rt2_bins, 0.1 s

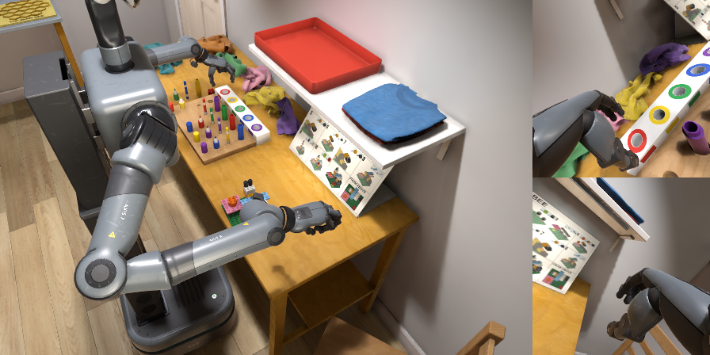R 419 -412 217, 47 -6 -88, 87 -15 47, 44, tips 17 16 124, 26 77 125, 6 77 125, -13 40 67. L 476 535 107, 13 -3 -99, -98 16 -13, 70, tips 17 -4 124, 28 -90 125, 6 -90 124, -13 -41 66. Base. Camera 20 -904 1045, 29 63 -72, 91 -42 1

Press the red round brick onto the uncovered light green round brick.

0 128 128 128 128 128 128 136 128 128 128 128 128 128 128 128 128 128 128 128 129 141 119 129 127 137 69 128 128 128 128 128 128 128 128 128 128 128 128 128 128 128
